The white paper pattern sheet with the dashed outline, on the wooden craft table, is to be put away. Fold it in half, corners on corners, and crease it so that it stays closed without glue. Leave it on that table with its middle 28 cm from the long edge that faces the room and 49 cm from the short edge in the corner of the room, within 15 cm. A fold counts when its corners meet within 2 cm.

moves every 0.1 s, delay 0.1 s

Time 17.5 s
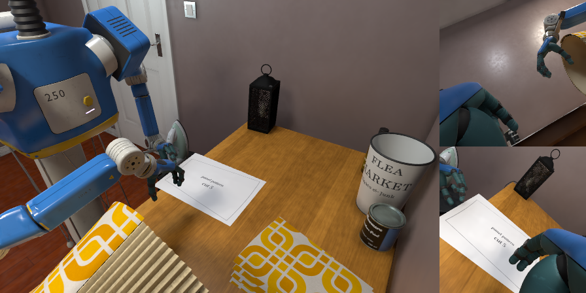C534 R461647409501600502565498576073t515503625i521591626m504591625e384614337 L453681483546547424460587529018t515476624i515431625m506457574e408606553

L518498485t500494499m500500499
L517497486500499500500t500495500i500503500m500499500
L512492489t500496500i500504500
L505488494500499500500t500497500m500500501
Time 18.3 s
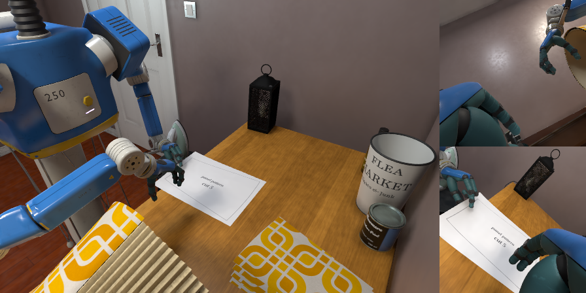C534 R461647409501600502565498576073t515503625i521591626m504591625e384614337 L460678477547547425459586529005t515468624i515438625m506457574e410606553

Lt500496500i501504500
Lt500496500i501504500
Lt500496500i500504500
Lt500496500i500504500
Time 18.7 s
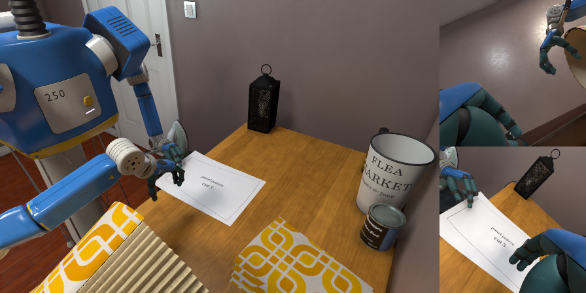C534 R461647409501600502565498576073t515503625i521591626m504591625e384614337 L460678477547547425459586529000t515464624i516443625m506457574e410606553

Lt500496500i500504500
Lt500496500i501505500
Lt500496500i501505500
Lt500495500i501506499
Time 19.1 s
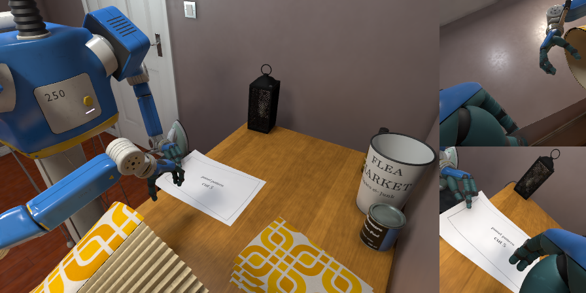C534 R461647409501600502565498576073t515503625i521591626m504591625e384614337 L460678477547547425459586529000t516460625i516446626m506457574e410606553

Lt500493499i501506498
Lt499496499i500505499
Lt500494498i501508498m500500498
L500496499501500502500m500500497
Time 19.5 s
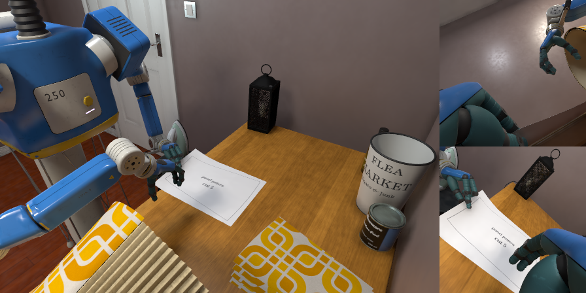C534 R461647409501600502565498576073t515503625i521591626m504591625e384614337 L460678477547547425459586529000t515460625i516446626m506457574e410606553

L505483497508500512500m500500497
L511469494516500523500m500500497
L514464491521500529500m500500497e508435531
L514467488521500530500e506447521
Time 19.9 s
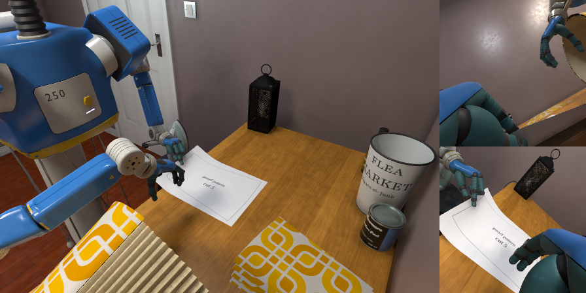C534 R461647409501600502565498576073t515503625i521591626m504591625e384614337 L463672476536565433444573539000t515460625i516447626m506457571e411596559

L514472487520500528500m500500498e490468510
L511477486516501524500
L510480487513501520500e444529481
L509483490512501518500e454543474
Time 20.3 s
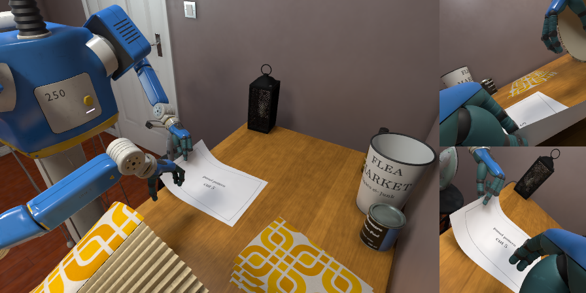C534 R461647409501600502565498576073t515503625i521591626m504591625e384613337 L467663471509587452424538553000t515460625i517447626m506456568e408583564

L513483490515500521500e491541481
L520481486519500527500e552528496
L528478482522500531500e599518501
L533477480523500531500e624505494
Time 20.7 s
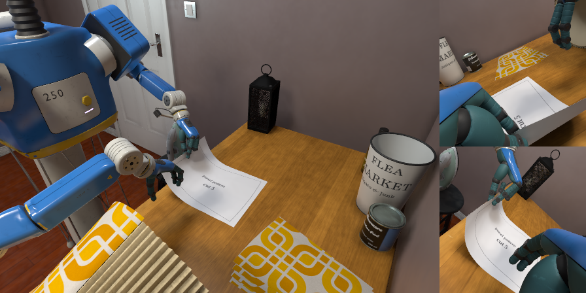C534 R460647409501600502565498576073t515503625i521591626m504591625e384613337 L472656467482594470419503558000t515460625i517447626m506457568e403597557

L534478479522499530500e624498480
L534479477521499529500e614494465
L535480475520500527500e601493454
L538483473518500524500
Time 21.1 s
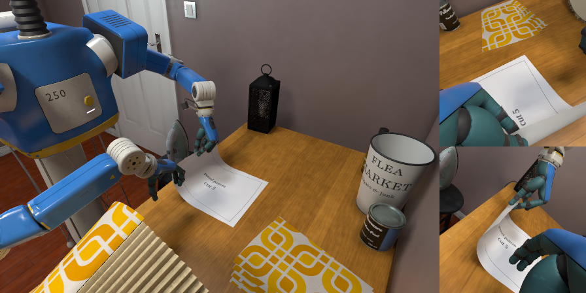C534 R461647409501600501565498576073t515503625i521591626m504591625e384614337 L484649460446584495427456552000t516460625i517447626m506457568e448598551

L543488469516500521500
L545496467513500518500
L544507467509501514500
L542517469506500509500
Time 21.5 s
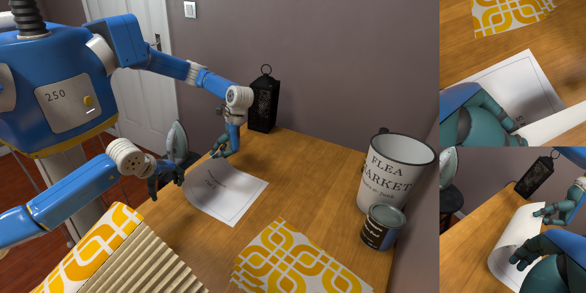C534 R461647409501600502565498576073t515503625i521591626m504591625e384613337 L500645449425565511443428540000t516460625i517447626m506457568e476599528

L538526472503500504500
L533530476
L527531480
L520524485
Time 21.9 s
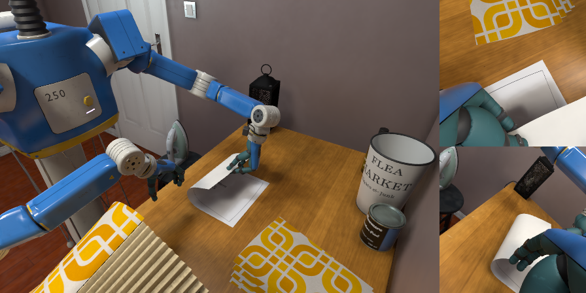C534 R461647409501600502565498576073t515503625i521591626m504591625e384613337 L514655439420559514449422537000t516460625i517447626m506457568e486603507

L511514492
hold
hold
hold
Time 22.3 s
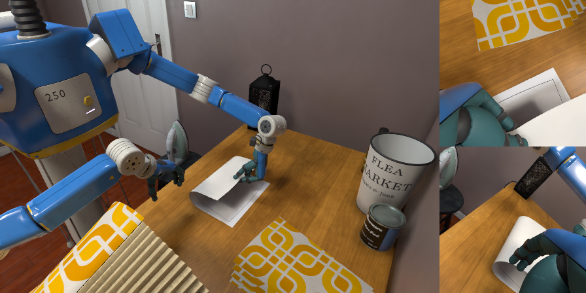C534 R461647409501600502565498576073t515503625i521591626m504591625e384613337 L518660436421560514448423537000t516460625i517447626m506456568e488604499

hold
R525502516496500495500 L511508491500501499500
R550506532492500490500 L522518484
R564509543489500487500 L526523481500502500500
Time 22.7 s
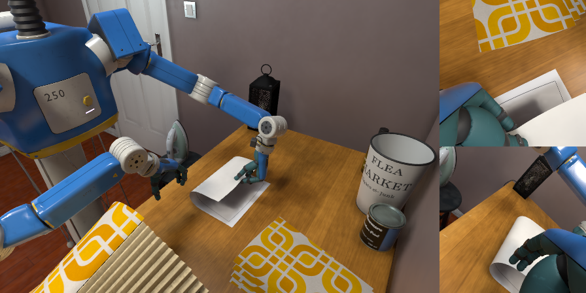C534 R466647412505600499565498576073t515503625i521591626m504591625e386614338 L520662434422560514448423537000t516460625i517447626m506457568e488604498

R561512542489501486500 L521523487500502500500
R552514542489501485500 L512520491
R542515541489501485500 L505517495
R535517540492501490500 L502514497
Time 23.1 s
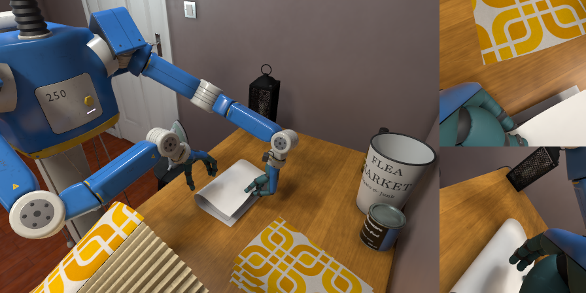C534 R489653427521597484565498576073t515503625i521591626m504591625e405614355 L528671429421560515449423538000t516460625i517447626m506457568e490603482

R531520539 L501512498
R525524534e523491536 L500509499
R518527526e521486524
R508533516e516486513
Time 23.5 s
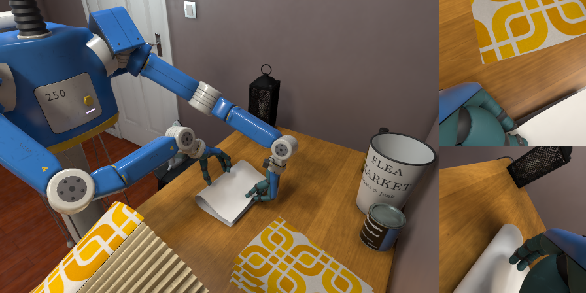C534 R501661441526594479566498575073t515503625i521591626m504591625e414614372 L529676429422560515449423538000t516460625i517447626m506457568e490603477

R500537508e511490507
R495538503e508492505
R495533501e507493506 Lt500494498
R496521501e504495505 L498496500t500497498i501503499m500500501
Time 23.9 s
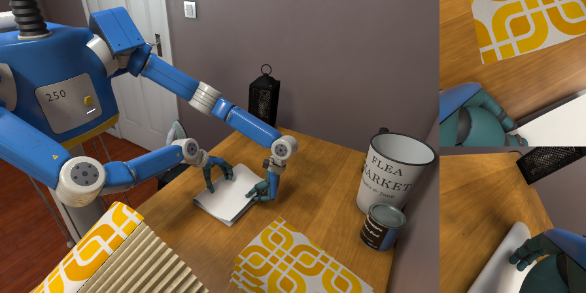C534 R502675444527594479566498575073t515503625i521591626m504591625e420609376 L529676428422560515448423538000t516460625i517447626m506457568e490603477

L500494499t500500499i500500499m500500504
R497503499 L508491493t499511499i498488499m500500506
R498503499500499500500 L517488487500501500500t499505500i498491501
L516484489498506497500t500512500i499486500
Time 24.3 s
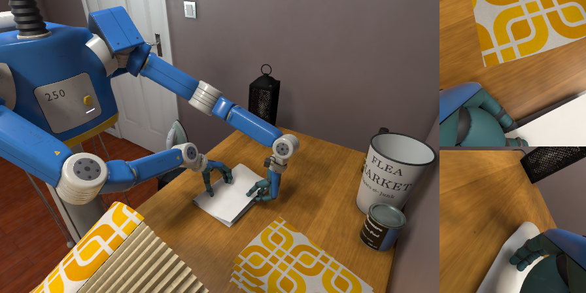C534 R501678445528594479566497575073t513503624i520591626m504591625e421608377 L531674427422560515448424539000t515465625i516442625m506457573e490602475

Rt503501500i502500500 L508481498494512494500t500510500i499489500
L501479508492517491500i500492499
L498478512490519490500t500501500i500500499
Rt503501500i502499500 L497475518488524487500t500507500i500494500
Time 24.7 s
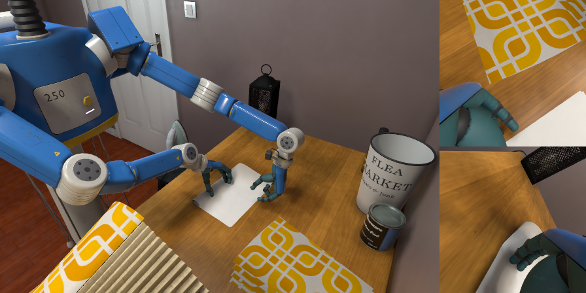C534 R501678445528594480565497576073t514503624i520591625m504591625e421608377 L534668427430568523450431552017t515475625i515430625m506456574e492599475

L497472525484531484500
Rt504502501 L493477534481538481500
L488487540478543479500e481501571
Rt504502501 L481496547477545478500
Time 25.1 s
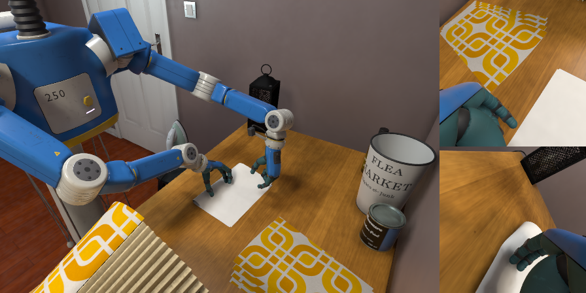C534 R501678445528594480565497576074t514502624i521591625m504591625e421608377 L534660437459586530466455583025t515481625i515425625m506456574e490601497

L478499552477546477500
Rt505502500 L475501554477546477500
L475502553477547477500
L477503545477546477500
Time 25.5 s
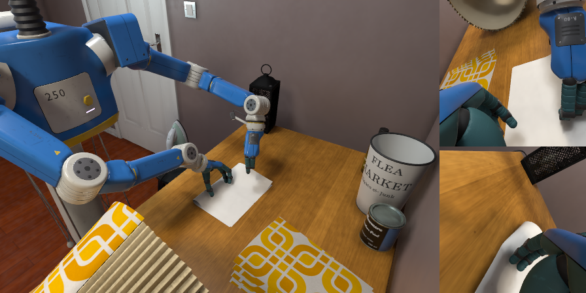C534 R501678445528594479565497576074t514502624i521591625m504591625e421608377 L527660456502599512515488598026t515482625i515425625m506456574e477600526

L479506537477546477500
L480516520483533483500
L479528503492517491500
Rt506502501 L483535495
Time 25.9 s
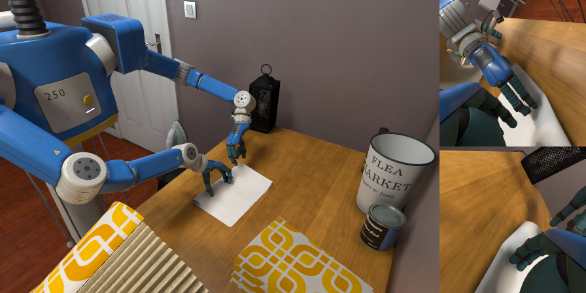C534 R501678445528594479565497576074t514502624i521591625m504591625e421608376 L520664467526594479560502580026t515482625i515425625m506456574e462601541

L488534498
L493528502
L495523502
Rt506502500 L497515501
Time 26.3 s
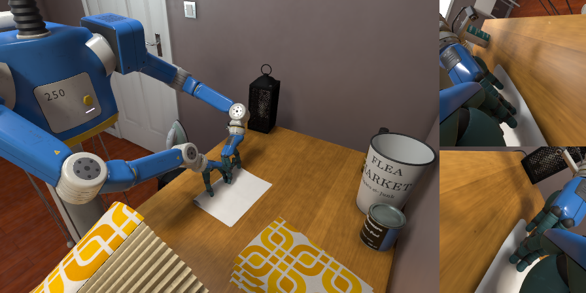C534 R501678445528594479565498576072t514503625i521591625m504590626e421607376 L516676467526594478561501579026t515482625i515425625m507457574e458607539

Ri501499500
hold
Ri501498500 Lt502500500
hold
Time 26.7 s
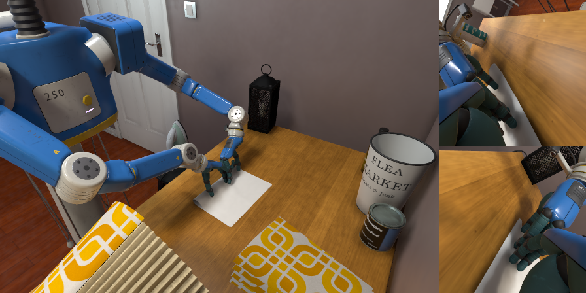C534 R501678445528594479565497576073t514503624i522592625m504591625e421607377 L516678467527594478561501579026t514482624i515425625m506457574e457609538

R499498500
R499486500t507501501i501497501e505491493 Lt503499500m499500501
R496478500501502500500t506501500i500498501e508485488
R487482502501504500500t499499500i499500500e503493488
R480499504501505500500t495499500i499501500e494507495 L499503500t503499500
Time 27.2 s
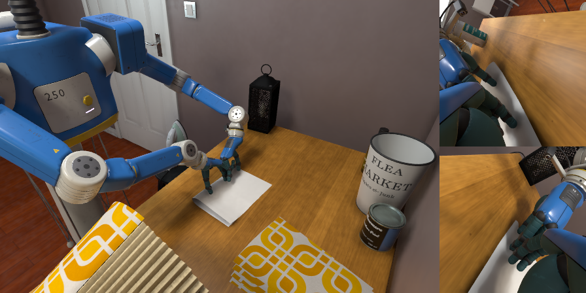C534 R501674445528594479565497576071t520504625i522589626m504591625e422605374 L516678467527594478561501579026t514482624i515425625m506457575e457609538

R484517504500504500500 Lt503499500m501500499
R492524503t497499500 L499498500
R497518502 L499486500t504499500
Rt500499500i500501500 L496478500500500501500
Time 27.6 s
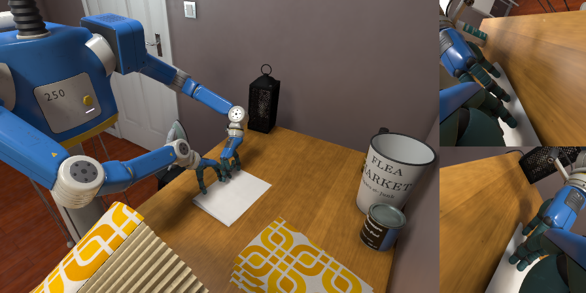C534 R496678446527594478569497572073t515503625i521590626m504591625e420608374 L516678467527594478561501579026t514482624i515425625m506457574e457609538

Rt502505500i500499500m500499500 L489482496499501501500t500500501
Rt502509501i501496500m500497500 L484499496498501502500t498500500
Rt503510500i501494500 L487517497
R501501498t503508500i501494500m500500499 L492525499i500495500
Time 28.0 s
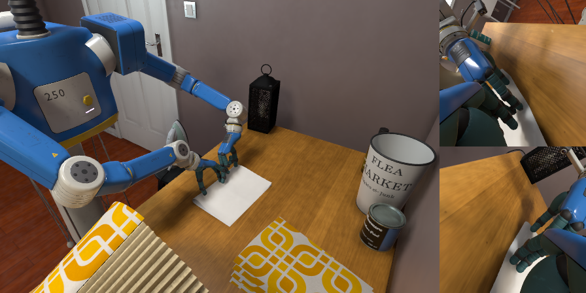C534 R495678447527594478569497572071t512503624i520591625m504587626e419609375 L513673466526594477562502578024t517481625i515429625m507457574e456607541

R501492499t503506500i501495500 L497519499
R498485495i501495500m500501499 Lm499499501
R489487487t501502500i500497500m500499500e491503480 Lm499499501
R484499481t500494500i500505500m500506500e486508477 Lt503500501m499499501
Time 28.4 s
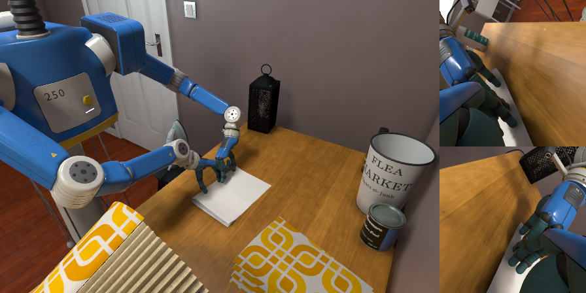C534 R495676446527594478569497572062t515509624i521586625m504586625e420608373 L511678466525594476562503578026t513481624i515424625m507457574e454609540

R487513485m500505501e487511488 Lt503498501i500502500
R495517493e493507500 L499502500t503494500i500506499m500500498
R499512500e497504505 L500492501t503491499i500509499m501500497
Re499502503 L503486504i500507499m501500497
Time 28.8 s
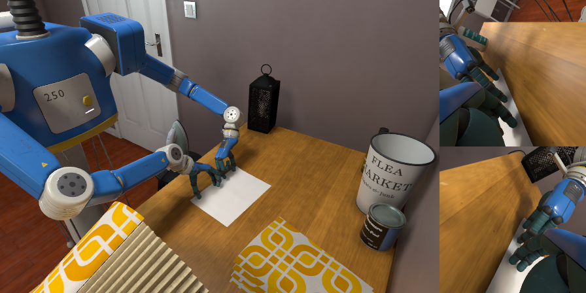C534 R490678441527594479569497572072t514503624i521590625m504590626e415611368 L511678466526594477562502579026t512482624i515426625m506456574e454609540

R500506498t503501500 L511488513t501497500i500502500m500500497
L513499518t501507501i500494501m500500502
Rt504502501 L510512514t500507501m500500502
R501502497i501502500 L504517505
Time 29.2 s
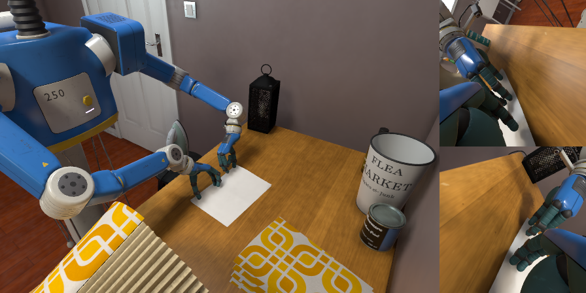C534 R490678441527594479569497572073t513502624i520590625m504591626e415611368 L513675470525594476562503578017t515476624i515430625m506456571e455607541

R501492497t505502501 L500513500m500500502
R497485494
R489488486t502500500 Lt502502501
R484500480t499500500i500499500 Lt503503501
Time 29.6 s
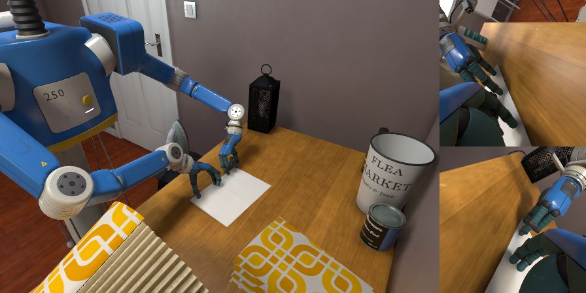C534 R490676441527594478569497572073t517503625i521591625m504591626e415610367 L514678471526594477562503579023t513480624i515426625m506457574e455608540

R488513485
R496517494t498499500 Lt503504501
R500513500 Lt504504501i500499500
hold
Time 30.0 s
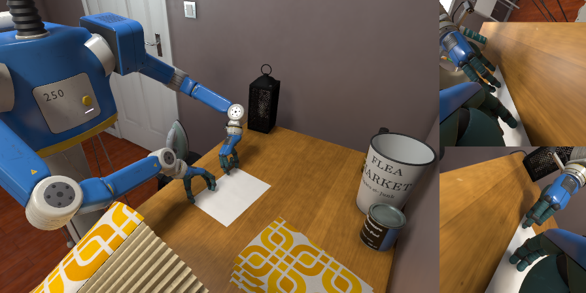C534 R485678435527594479569497572073t515502625i521591625m504591626e411612362 L514678471526594477562502579024t513480624i515425625m506457574e455608540

Rt502502500
Rt503502500 Lt505504501
R502505497 L501506500
R502493497t504503500e503494495 L501493500
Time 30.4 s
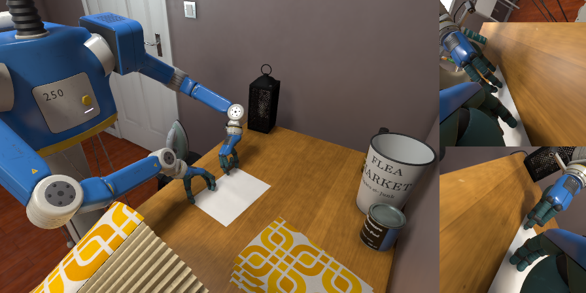C534 R485678436527594478569497572074t513501624i521590625m504591626e411612362 L514678471526594477562502578025t513481624i515425625m506457574e455609540

R502476498t504499501i501504501m500503500e506488490 L501477501t506508501i500496500
R498462501t503496500i501506500m500505499e507484488 L500463503t505515500i500490500
R489456505t500497500i500502500m500503500e506485489 L497457507t499503500i500497500
R477459509t499492500i500507500m500508500 L494458514t497510500i500488500
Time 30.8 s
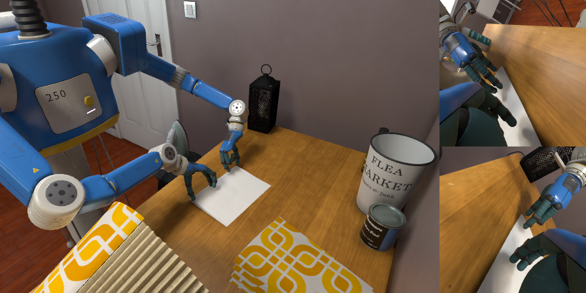C534 R486672436526594478569497572078t517501625i521594626m504593626e413609359 L515672472525594477562503578034t519488625i515421625m506457574e455605543

R468460514t498496500i500502500m500503500 L494460521t496502500i500496500
R459464519t499490499i500509499m500511500 L494463529t498513500i500484500e490473521
R453467523t500493498 L494467534t499517498i500482498
R463477518 L494477527t500516498
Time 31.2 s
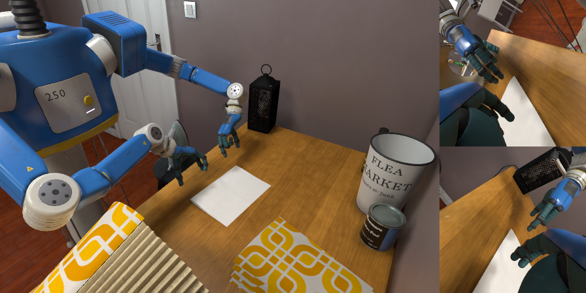C534 R476657440527594479569497572091t515494624i521600626m504600626e413606356 L514657479525594476562503578048t516496625i515410626m506457574e453596550

R480488509 L496488514i500492498
Ri500502499
hold
Rt501499500
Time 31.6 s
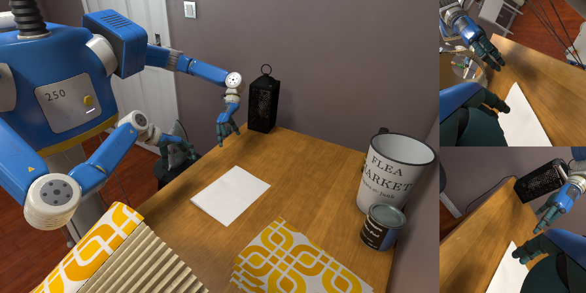C534 R466651445527594478569497572096t516488623i521604625m504606626e413608357 L512651486525594476562504578072t515512623i515394624m506457574e450591554

R499499500i500503499
hold
R498499502t499500500 L498499501
L498500501
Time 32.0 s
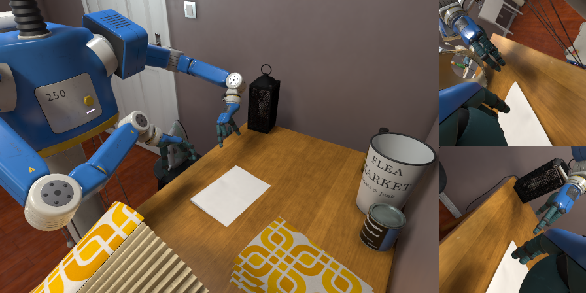C534 R466651445526594478569497572096t517487623i521603625m504607626e413608358 L513651486525594476562504578072t515512623i515394624m506457574e450591554

hold
hold
hold
hold
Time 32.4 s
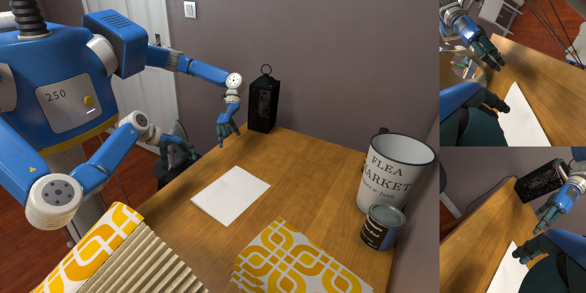C534 R466652446526594478569497572096t515488623i521604625m504607626e413608358 L512652486525594476562504578072t515512623i515394624m506457574e449591554

hold
hold
hold
hold
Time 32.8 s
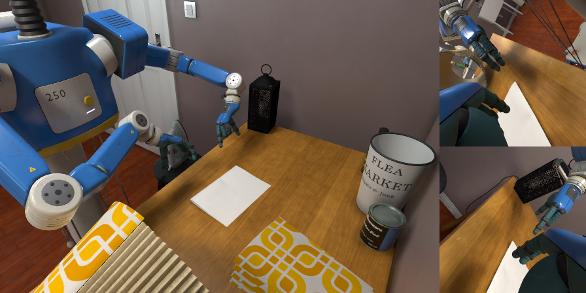C534 R466651446526594478569497572096t515488623i521604625m504607626e413608358 L512652486525594476562504578072t515512623i515394624m506457574e449591554

hold
hold
hold
hold
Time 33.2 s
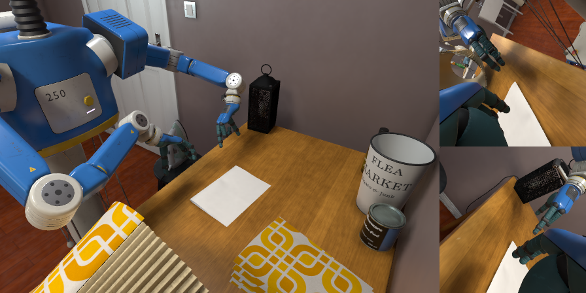C534 R466652446526594478569497572096t515488623i521604625m504607626e413608358 L512652486525594476562504578072t515512623i515394624m506457574e449591554

done
